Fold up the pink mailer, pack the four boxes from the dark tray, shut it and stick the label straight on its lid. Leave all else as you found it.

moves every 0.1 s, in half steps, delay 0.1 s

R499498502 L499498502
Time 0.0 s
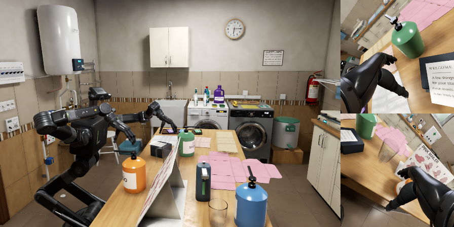C513 R433618570500600500599500489096t515488623i521606624m504606625r487607622l472604602e342578530 L496637668500600500401500511096t515512623i521394624m504394625r487393622l472396602e443623736

R497494503 L497494503
R496484502e497486500 L496482502e498498493
R495470503498500499500e493470502 L496468502e495490488
R493456502e492454504 L496456502500500497500e490478487
R495450503e493446505 L496450502e487470487
R497442503e494442508 L497442503e488464483
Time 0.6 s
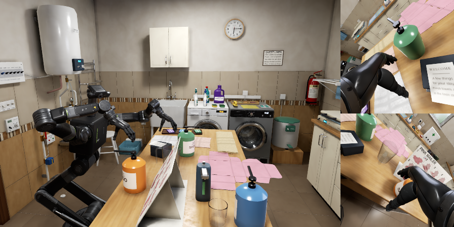C513 R432613570500600500599500489096t515488623i521606624m504606625r487607622l472604602e341573530 L496631668500600500401500511096t515512623i521394624m504394625r487393622l472396602e442621734

R499446502501500498500e495444506 L499446502e490462484
R499452502e493444505 L500452503e488462490
R499454502e496444505 L499454502e486460491
R499452502e498442506 L499452502e489458491
R499454502e499446504 L497456503e488460493
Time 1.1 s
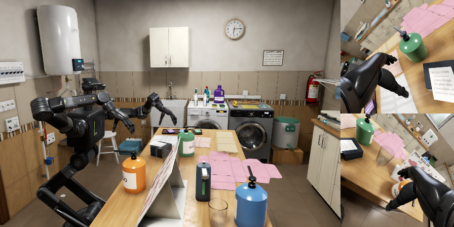C513 R432601570501600500599499489096t515488623i521606624m504606625r487607622l472604602e339559532 L496618668501600500401501511096t515512623i521394624m504394625r487393622l472396602e439611731

R499452502e499446504 L497454503e489460491
R500450503e499444504 L499452502e490458490
R500450503e501444506 L500452500e490456490
R500452503e499446504 L500454503e491458492
R499456502499500502500e500450503 L500456503e492462494
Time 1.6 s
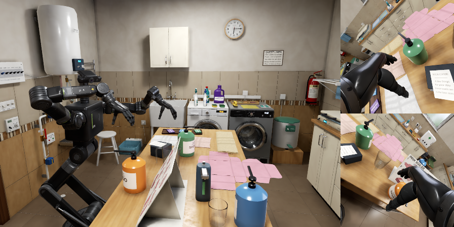C513 R432589570501600500599499489096t515488623i521606624m504606625r487607622l472604602e339545533 L496607668501600500401501511096t515512623i521394624m504394625r487393622l472396602e437600729

R499456502e500452503 L499458502e494464492
R500456503e500452503 L499456502e495464491
R500456503e499454502 L499458502499500502500e495464491
R499458504e500456500 L500460503e495466491
R499458502e500456500 L499460504e495466491
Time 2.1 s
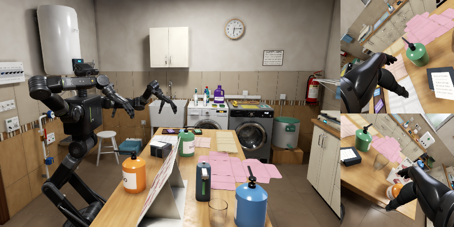C513 R433578570500600500599500489096t515488623i521606624m504606625r487607622l472604602e339532534 L496596668500600500401500511096t515512623i521394624m504394625r487393622l472396602e435591726

R499460502e501456498 L499460504e495468491
R499468502e503458497 L499468502e495474491
R499478504e501472498 L499480502e498486490
Re501488498 Le499500492
hold
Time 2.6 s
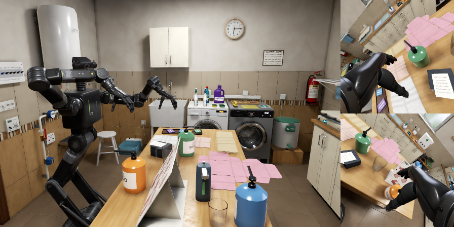C513 R433570570500600500599500489096t515488623i521606624m504606625r487607622l472604602e339522533 L496588668500600500401500511096t515512623i521394624m504394625r487393622l472396602e434584724

hold
hold
hold
B499497501
B497493504
L497496500 B494488507
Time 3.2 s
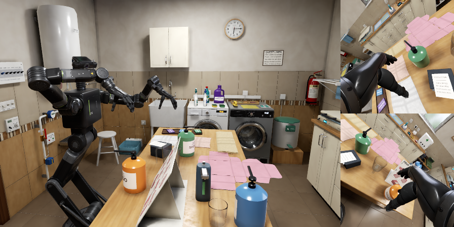C513 R433570570500600500599500489096t515488623i521606624m504606625r487607622l472604602e339522533 L496588668500600500401500511096t515512623i521394624m504394625r487393622l472396602e434585724

B492484509
B489479511
B487474514
B486470517
B484466519
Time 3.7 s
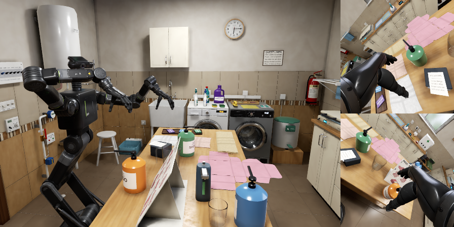C513 R430570564500600500600500493096t515488623i521606624m504606625r487607622l472604602e338522524 L490588665500600499400500507096t515512623i521394624m504394625r487393622l472396602e426585718

B482462521
B480458523
B479454525
B477452526
B476448528
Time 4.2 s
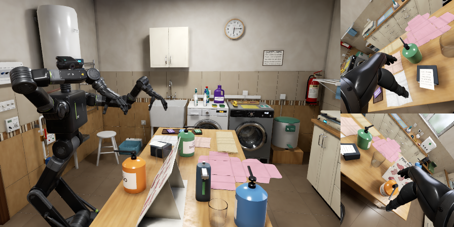C513 R425570551500600500600500501096t515488623i521606624m504606625r487607622l472604602e337522504 L477588656500600500400500499096t515512623i521394624m504394625r487393622l472396602e409585704

B475445530
B473442532
B472439533
B472438534
B471436535
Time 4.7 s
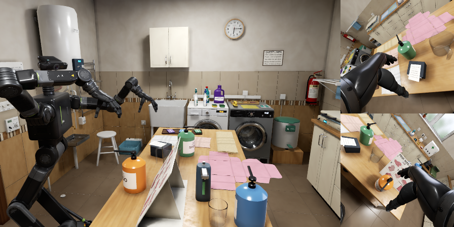C513 R420570532500600500599500512096t515488623i521606624m504606625r487607622l472604602e338522475 L460588642500600500401500488096t515512623i521394624m504394625r487393622l472396602e386585682

R498498499 B470436535
B470435536
B470434536
B469432537
B469432537
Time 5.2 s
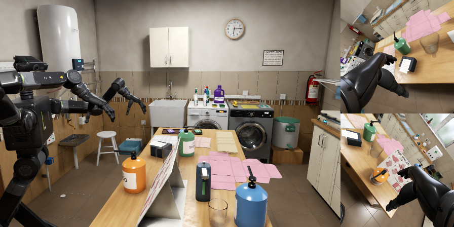C513 R417570510500600500597500525096t515488623i521606624m504606625r487607622l472604602e343522442 L441588624500600500403500475096t515512623i521394624m504394625r487393622l472396602e364585654

B469433537
B470434536
B470434536
B471436535
B471438534
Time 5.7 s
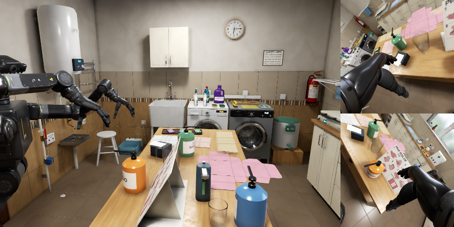C513 R417570486500600500592500538096t515488623i521606624m504606625r487607622l472604602e353522409 L426588603500600500408500462096t515512623i521394624m504394625r487393622l472396602e345585622

L499498502 B472440532
B474443531
B475446530
B476448529
B477452526
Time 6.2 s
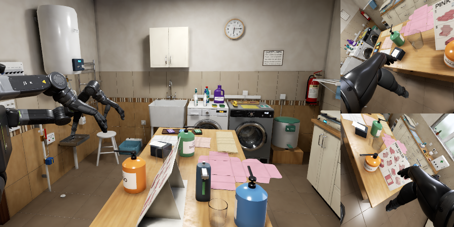C513 R420570466500600500587500549096t515488623i521606624m504606625r487607622l472604602e366522382 L414588582500600500413500451096t515512623i521394624m504394625r487393622l472396602e331585592

B479455525
B481459522
B482463520
B484467518
B486471516
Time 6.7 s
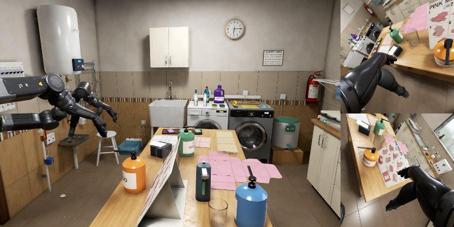C513 R424570450500600500582500557096t515488623i521606624m504606625r487607622l472604602e377522362 L408588566500600500418500443096t515512623i521394624m504394625r487393622l472396602e324585568

B488475514
B490480511
B493485509
B495489506
B497494503
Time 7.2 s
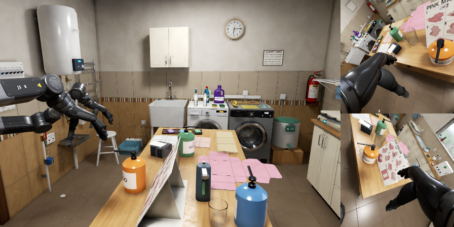C513 R426570443500600500580500560096t515488623i521606624m504606625r487607622l472604602e384522352 L405588558500600500420500440096t515512623i521394624m504394625r487393622l472396602e321585556

B499497501
B499497502
B499494504
B499489506
B498484508
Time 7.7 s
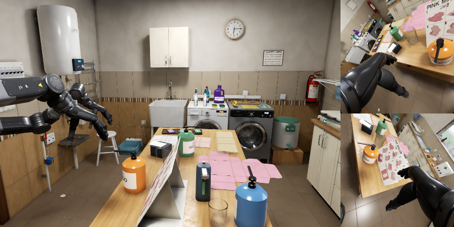C513 R427570442500600500579500562096t515488623i521606624m504606625r487607622l472604602e386522350 L404588557500600500421500438096t515512623i521394624m504394625r487393622l472396602e321585553

L501498493502500501500 B497481511
B497477513
B497473515
B497470517
B497466519
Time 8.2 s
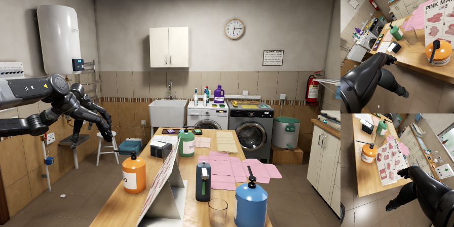C513 R433570437500600500576500565096t515488623i521606624m504606625r487607622l472604602e395522344 L405588551500600500424500435096t515512623i521394624m504394625r487393622l472396602e322585544

B496462522
B495459524
L500496497 B495455525
B495453526
B495450528
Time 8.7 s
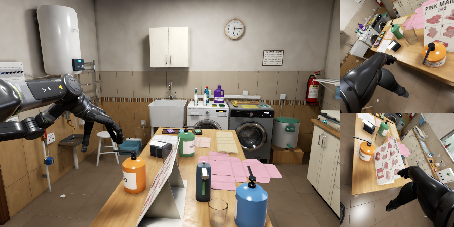C513 R444570430500600500570500571096t515488623i521606624m504606625r487607622l472604602e414522334 L407588541500600500429500429096t515512623i521394624m504394625r487393622l472396602e325585527

B494447530
B494445531
B494442533
B495441533
B494439535
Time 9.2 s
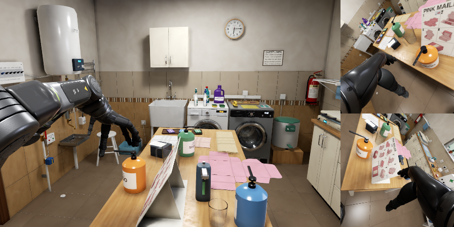C513 R460570422500600500562500578096t515488623i521606624m504606625r487607622l472604602e442522323 L411588528500600500438500422096t515512623i521394624m504394625r487393622l472396602e331584505

B494439535
B494436536
B494435536
B494435537
B493433538
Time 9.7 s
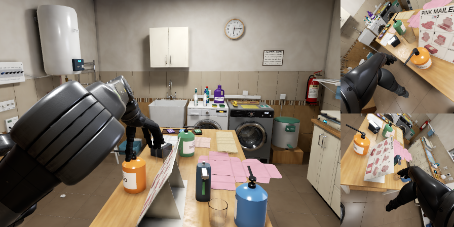C513 R481570414500600500551500586096t515488623i521606624m504606625r487607622l472604602e475522315 L418588513500600500449500414096t515512623i521394624m504394625r487393622l472396602e342584480

B493433538
B493433538
B494433537
B494435536
B494434537
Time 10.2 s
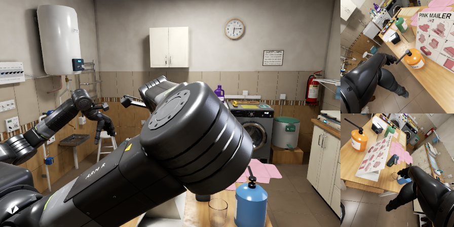C513 R503570409500600500539500592096t515488623i521606624m504606625r487607622l472604602e511522310 L427588498500600500461500408096t515512623i521394624m504394625r487393622l472396602e356584455

B494436537
B494438535
B494438535
B494440534
B494442533
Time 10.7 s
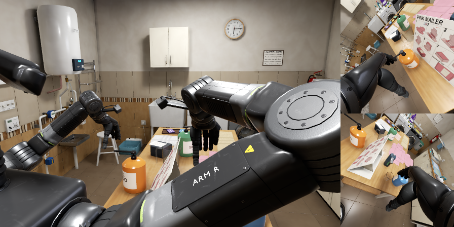C513 R525570408500600500526500597096t515488623i521606624m504606625r487607622l472604602e546522310 L438588486500600500474500403096t515512623i521394624m504394625r487393622l472396602e373585433

B494444531
B494446530
B495450528
B495453527
B495455526
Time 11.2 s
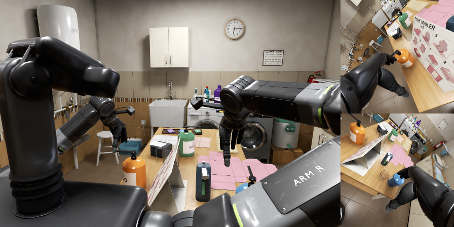C513 R544570409500600500515500599096t515488623i521606624m504606625r487607622l472604602e576522314 L449588476500600500485500401096t515512623i521394624m504394625r487393622l472396602e390585416

B496458524
B496462521
B496465519
B496469518
B497473516
